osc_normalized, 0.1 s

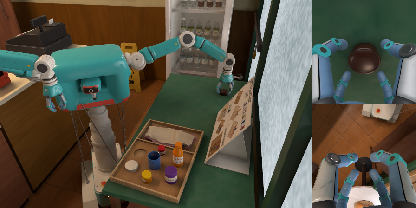R 329 -164 221, 0 -1 -100, 54 84 -1, 32, tips 0 -22 123, 23 0 123, 0 23 123, -23 0 123. L 150 824 28, -1 0 -100, 99 13 -1, 77, tips 0 45 123, 45 0 123, 0 -45 123, -45 0 123. Base. Camera 1353 46 841, -81 21 -55, 27 96 -3

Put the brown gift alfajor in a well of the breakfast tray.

[0.000, 0.000, 0.000, 0.000, 0.000, 0.000, 0.49, 0.000, 0.000, 0.000, 0.000, 0.000, 0.000, 0.000, 0.000, 0.000, 0.000, 0.000, 0.000, 0.000, 0.000, 0.000, 0.000, 0.000, 0.000, -0.22, 0.000, 0.000, 0.000, 0.000, 0.000, 0.000, 0.000, 0.000, 0.000, 0.000, 0.000, 0.000, 0.000, 0.000, 0.000]
